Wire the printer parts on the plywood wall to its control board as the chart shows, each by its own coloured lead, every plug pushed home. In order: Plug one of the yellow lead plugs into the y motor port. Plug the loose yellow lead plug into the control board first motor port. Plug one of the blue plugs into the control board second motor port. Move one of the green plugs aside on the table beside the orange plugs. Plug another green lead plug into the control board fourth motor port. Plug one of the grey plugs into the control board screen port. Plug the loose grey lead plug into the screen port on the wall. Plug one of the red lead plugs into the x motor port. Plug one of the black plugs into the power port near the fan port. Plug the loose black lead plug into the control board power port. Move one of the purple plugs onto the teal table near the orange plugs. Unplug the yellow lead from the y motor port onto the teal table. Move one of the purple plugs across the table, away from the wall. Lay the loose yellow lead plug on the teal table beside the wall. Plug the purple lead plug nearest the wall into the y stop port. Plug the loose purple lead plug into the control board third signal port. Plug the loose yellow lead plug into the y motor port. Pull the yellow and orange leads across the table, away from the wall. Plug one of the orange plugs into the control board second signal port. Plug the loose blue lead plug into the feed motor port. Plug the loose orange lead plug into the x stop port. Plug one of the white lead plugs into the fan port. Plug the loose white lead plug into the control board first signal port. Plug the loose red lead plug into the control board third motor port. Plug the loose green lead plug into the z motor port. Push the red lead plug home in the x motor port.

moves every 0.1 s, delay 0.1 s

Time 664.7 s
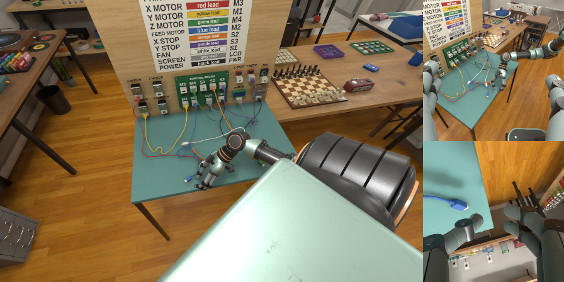C551 R488669333439573469523479405025t500479645i512521646m488521647e583613299 L412547279570529565568500427126t500575645i512426647m488426647e404487182

R503501497502489502500
R502500499
hold
hold
B501500500
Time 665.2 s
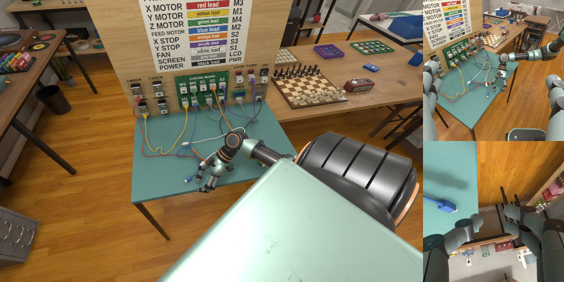C551 R489670331442572463536482409025t500479645i512521646m488521647e580616299 L412547279570529565568500427126t500575645i512426647m488426647e404487182

B509497497
B524493494
B538489490
B543488489
B540489490
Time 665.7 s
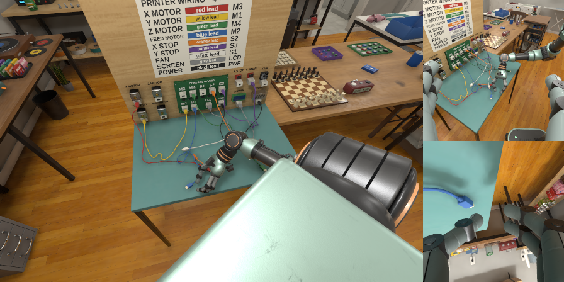C551 R488670332442573463536482408025t500479645i512521646m488521647e579616300 L412546279570529565568500427126t500575645i512426647m488426647e404488181

B527492493
R503496495501499500500
hold
hold
hold
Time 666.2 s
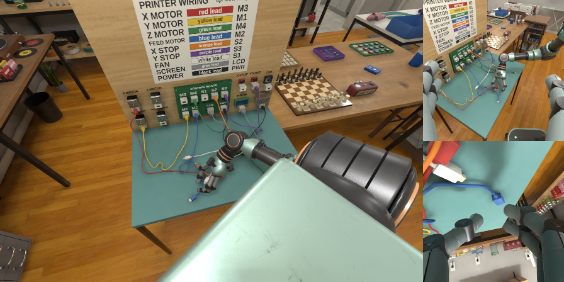C551 R489670330443573462537482409025t500479645i512521646m488521647e581615299 L413546278570529565568500427126t500575645i512426647m488426647e404488180

hold
hold
hold
hold
hold
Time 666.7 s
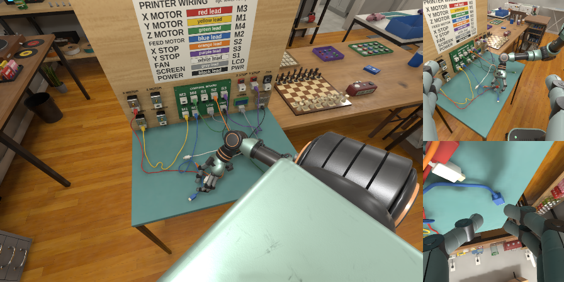C551 R489671331443573462536481409025t500479645i512521646m488521647e580616298 L412547279570529565568499427126t500575645i512426647m488426647e405487181

hold
R496503495
R491509492500499500500
R488512488500498500500
R488513487500498499500
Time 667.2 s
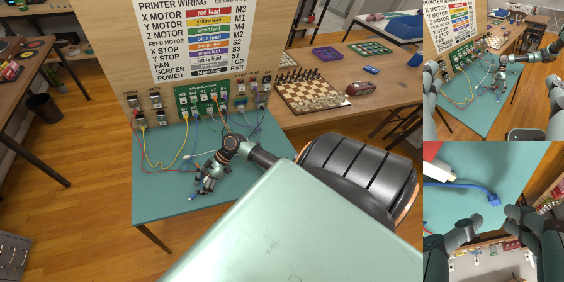C551 R486673329443573462537482409025t500479645i512521646m488521647e577618297 L412547279570529565568500427126t500575645i512426647m488426647e404487182

R491513489
R494513492500499500500
R497511496
R499507499
R500504500
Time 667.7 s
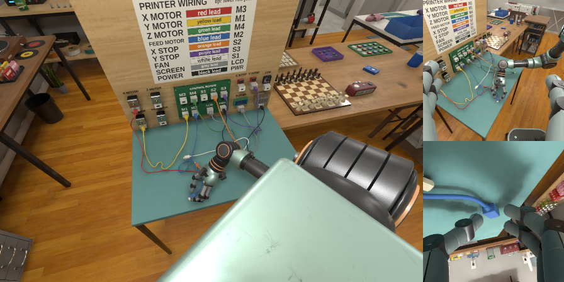C551 R482679325444573461539481410025t500479645i512521646m488521647e570623292 L412547279570529565568500427126t500575645i512426647m488426647e404487182

hold
R501499499
hold
Rt500504500i500497500m500495500
Rt500505500i500496500m500494500
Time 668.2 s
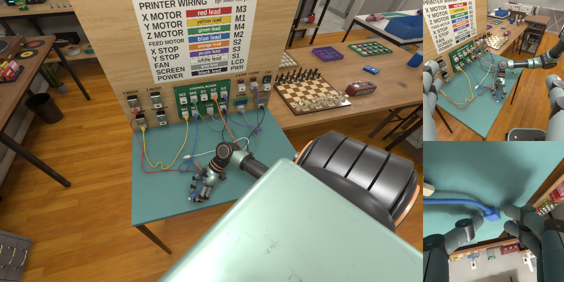C551 R483680325444573461539481410024t500479645i512521646m488521647e569623292 L412547279570529565568500427126t500575645i512426647m488426647e404487182

Rt500505500i500496500
Rt500505500i500496500m500494500
Rt500505500i500496500m500494500
Rt500505500i500496500m500494500
Rt500503500i500496500m500494500
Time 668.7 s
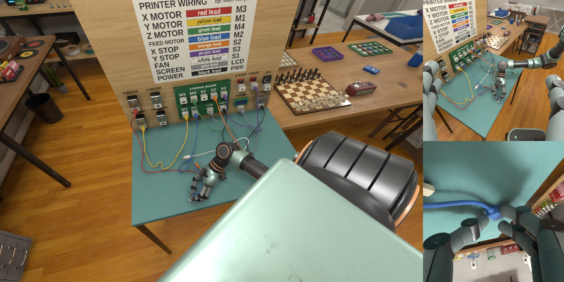C551 R483680325444573461539481410010t500486646i512515647m488512647e569623291 L412547279570529565568500427126t500575645i512426647m488426647e404487182

Rt500499500i500501500m500494500
Rt500502499i500499499m500499499
Rt500514494i500490496m500492495
Rt500525487i500481492m500485491
Rt500526486i500478491m500483491
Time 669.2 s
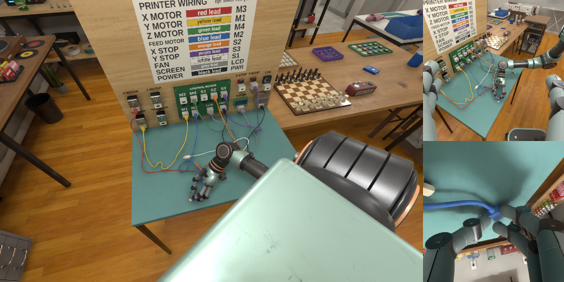C551 R483680325444573461539481410003t500490645i512516647m488504644e569623291 L412547279570529565568500427126t500575645i512426647m488426647e404487182

Rt500516492i500480492m500492497
Rt500508496i500483493m500499500
Rt500507497
hold
Rt500509496i500484494
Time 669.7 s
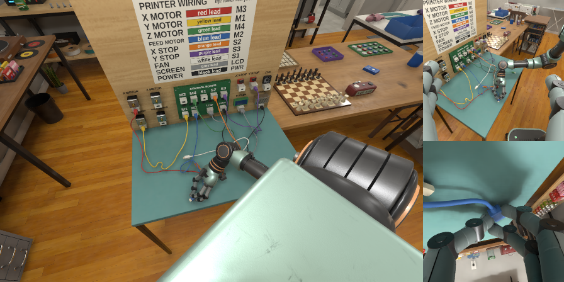C551 R483680325444573461539481410000t500491644i512517647m488500643e569623292 L412547279570529565568500427126t500575645i512426647m488426647e404487182

hold
hold
R500500500
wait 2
Rt500514493i500480492m500495497
Rt500511495i500482493m500497499
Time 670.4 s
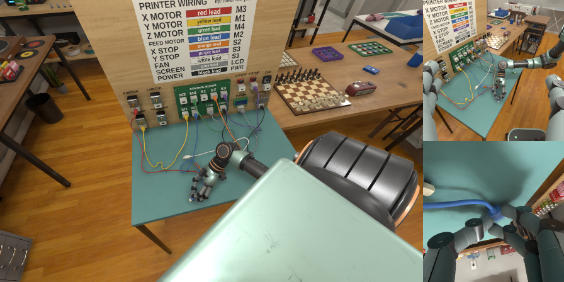C551 R482680325444573461539481410000t500491644i512517647m488500643e569623292 L412547279570529565568500427126t500575645i512426647m488426647e404487182

Rt500514493i500480491m500495497
Rt500517491i500477490m500493496
Rt500519490i500475489m500491495
Rt500522488i500473487m500489494
Rt500523486i500471486m500511504
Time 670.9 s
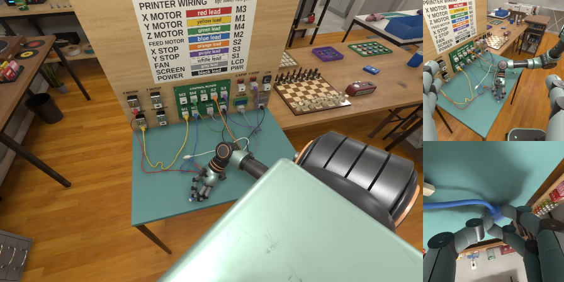C551 R482680325444573461539481410000t500492644i512517647m488498642e569623292 L412547279570529565568500427126t500575645i512426647m488426647e404487182

Rt500522487m500514503
Rm500518506
Rm500522507
Rm500522505
Rt500520488m500521503
